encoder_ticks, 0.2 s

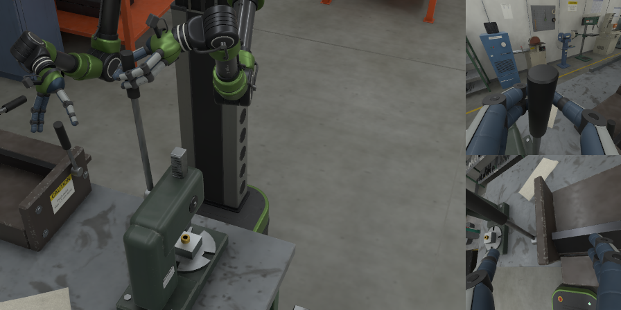R joints 9 14 118 65 -91 103, 607 -143 252, 54 35 -76, 1 -91 -41, 126, tips 0 -75 146, 12 74 147, -12 74 147. L joints 15 55 97 77 -103 65, 746 193 572, 85 -46 -28, -51 -85 -14, 12, tips 0 15 146, 12 -14 147, -12 -14 147. Torso joints 665. Camera 1718 856 1320, -71 -30 -64, -39 92 -1
2153,2209,3391,2793,1015,3216,126,0,-75,146,12,74,147,-12,74,147,2216,2673,3146,2925,875,2783,12,0,15,146,12,-14,147,-12,-14,147,665

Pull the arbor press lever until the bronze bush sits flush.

2153,2208,3393,2793,1014,3217,126,0,-75,146,12,74,147,-12,74,147,2236,2597,3270,2952,884,2747,4,0,10,146,12,-9,147,-12,-9,147,665
